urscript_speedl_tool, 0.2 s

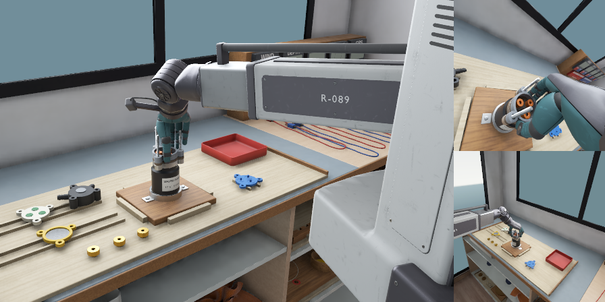R -128 432 1037, 1 100 1, -12 -1 99, 53, tips 15 13 122, 21 83 123, 4 79 123, -12 77 120, -28 79 107. Base. Camera 572, 1 38 92, 100 -3 0

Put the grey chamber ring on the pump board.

speedl(in_tool([0.000, 0.000, -0.002, 0.00, 0.00, 0.00]), a=5)
rq_move(152)
set_thumb([0.002, 0.013, -0.001])
set_index([0.000, -0.018, -0.003])
set_middle([0.000, -0.019, -0.002])
set_ring([0.000, -0.007, 0.000])
set_little([0.000, -0.009, -0.002])
set_base([0.000, 0.000, 0.00])
